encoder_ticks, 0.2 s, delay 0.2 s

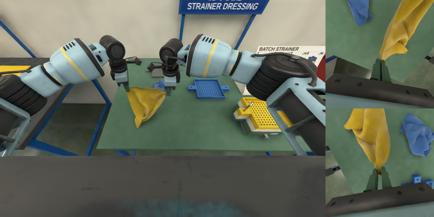R joints 107 12 -92 74 -91 86 -27, 542 -31 165, 0 1 -100, 100 0 0, 11. L joints 98 31 -78 81 80 -95 -28, 564 184 168, 1 0 -100, -98 -22 -1, 2. Torso joints 465. Base. Head 0 54. Camera 148 0 573, 58 0 -81, 0 -100 0
3264,2183,998,2895,1010,3029,1740,11,3165,2397,1163,2971,2954,970,1727,2,465,0,0,2048,2047,2668

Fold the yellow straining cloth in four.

3303,2225,1021,2962,1039,3071,1764,7,3207,2404,1170,3027,2997,927,1737,0,466,0,0,2048,2046,2667
